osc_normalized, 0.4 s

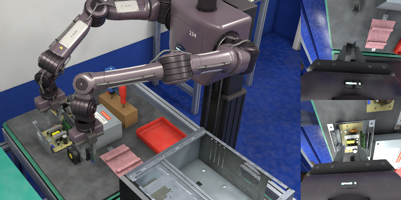R 631 -205 117, -1 -1 -100, -100 -7 1, 41. L 620 79 159, 0 0 -100, -100 -7 0, 28. Base. Camera 1034 1040 1183, -46 -65 -61, -83 56 2

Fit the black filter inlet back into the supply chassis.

[-0.003, 0.008, 0.003, 0.000, 0.000, 0.000, 0.26, -0.002, 0.007, 0.001, 0.000, 0.000, 0.000, 0.71, 0.007, -0.017, -0.013]
